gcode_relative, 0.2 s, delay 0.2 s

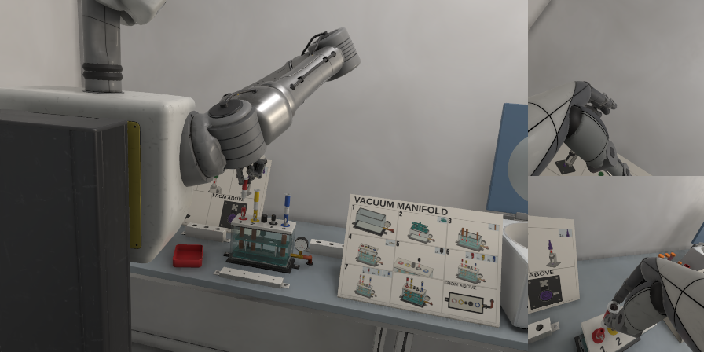R 563 -187 1068, 22 17 -96, 61 -79 0, 3, tips 16 37 135, 17 64 136, 7 48 75, -11 44 66. L 599 100 1222, 54 -83 -16, -81 -45 -38, 104, tips 9 10 133, 25 -112 135, 7 -113 135, -11 -113 131. Base. Camera -620 -364 1416, 96 10 -27, 12 -99 7

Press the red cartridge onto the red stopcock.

T1 G91 G1 X0.0 Y0.0 Z-3.1 A-0.1 B0.0 C0.4 S0.0
